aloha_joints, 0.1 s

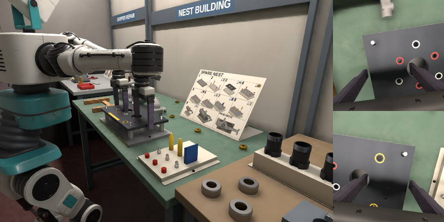R joints 117 85 -123 131 -93 83 70, 319 -348 53, 1 0 -100, -41 -91 0, 118. L joints 104 -10 -112 74 -69 71 54, 426 -108 54, 1 0 -100, -41 -91 0, 118. Torso joints 329. Base. Camera -378 -909 384, 81 51 -30, 53 -85 0
[1.817, -0.178, -1.954, 1.290, -1.211, 1.242, 0.942, 0.92, 2.036, 1.478, -2.148, 2.290, -1.619, 1.452, 1.222, 0.92, 0.329, 0.000, 0.000, 0.000]

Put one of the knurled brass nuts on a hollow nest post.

[1.873, -0.172, -1.907, 1.277, -1.165, 1.311, 0.941, 0.92, 2.092, 1.490, -2.072, 2.291, -1.524, 1.550, 1.192, 0.92, 0.329, 0.000, 0.000, 0.000]
